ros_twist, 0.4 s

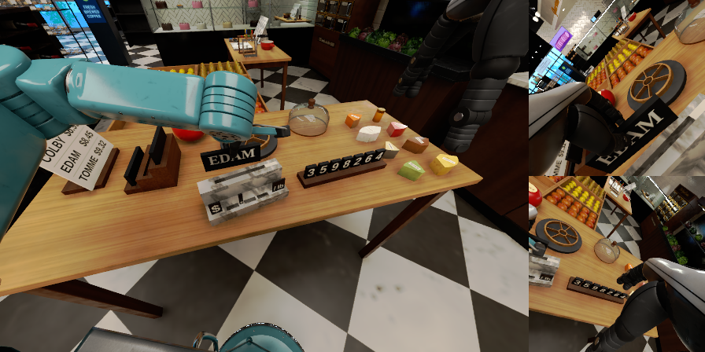R 385 -140 357, 0 0 -100, 100 0 0, 96, tips 15 -12 123, 21 106 124, 4 106 125. L 510 143 168, 15 13 -98, -88 -43 -19, 8, tips 15 -35 124, 21 -57 125, 4 -58 125. Base. Camera 173 11 447, 68 10 -73, 14 -99 0

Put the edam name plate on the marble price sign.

right_twist: {linear: {x: 0.000, y: 0.000, z: 0.000}, angular: {x: 0.00, y: 0.00, z: 0.00}}
right_gripper: {position: 0.096}
right_thumb: {thumb_x: 0.000, thumb_y: 0.000, thumb_z: 0.000}
right_index: {index_x: 0.000, index_y: 0.000, index_z: 0.000}
right_middle: {middle_x: 0.000, middle_y: 0.000, middle_z: 0.000}
left_twist: {linear: {x: -0.005, y: -0.038, z: -0.031}, angular: {x: 0.01, y: 0.00, z: 0.21}}
left_gripper: {position: 0.000}
left_thumb: {thumb_x: 0.000, thumb_y: 0.000, thumb_z: 0.000}
left_index: {index_x: 0.000, index_y: 0.000, index_z: 0.000}
left_middle: {middle_x: 0.000, middle_y: 0.000, middle_z: 0.000}
cmd_vel: {linear: {x: 0.000, y: 0.000}, angular: {z: 0.000}}
